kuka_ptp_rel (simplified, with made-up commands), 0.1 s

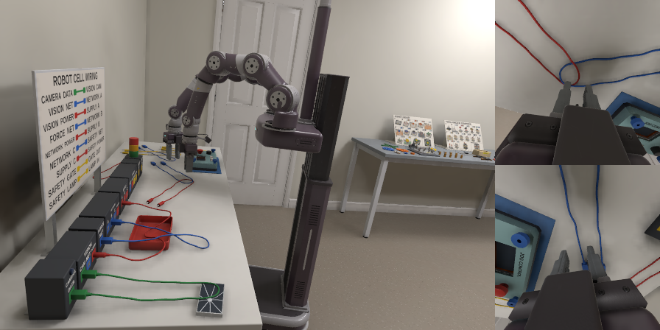R joints -12 63 20 61 0 36 -125, 544 -88 865, 0 0 -100, 68 73 0, 37. L joints -22 49 30 82 0 19 48, 435 41 859, -1 0 -100, 44 -90 -1, 27. Torso joints 807. Base. Camera 129 1379 1322, 3 -96 -29, -99 -7 12

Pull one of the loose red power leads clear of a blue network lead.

R: PTP_REL {A1 0.00, A2 0.05, A3 -0.03, A4 -0.06, A5 0.00, A6 0.05, A7 -0.01}
